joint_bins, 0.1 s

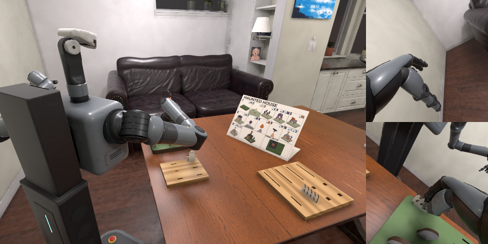R joints 52 37 -49 95 108 -92 -77, 459 -14 69, -10 9 -99, -74 65 14, 0, tips 16 40 123, 24 55 125, 6 54 124, -14 43 56. L joints -37 56 54 117 26 -80 54, 296 740 273, 11 32 -94, -31 -89 -34, 96, tips 17 13 122, 29 -106 123, 6 -107 125, -18 -107 121. Torso joints 586. Base. Camera -396 -650 673, 81 42 -42, 46 -89 1

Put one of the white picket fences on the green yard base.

128 128 128 127 127 128 127 0 128 128 128 128 128 128 128 128 128 128 128 128 128 128 128 128 128 128 128 255 128 128 128 128 128 128 128 128 128 128 128 128 128 128 128 128
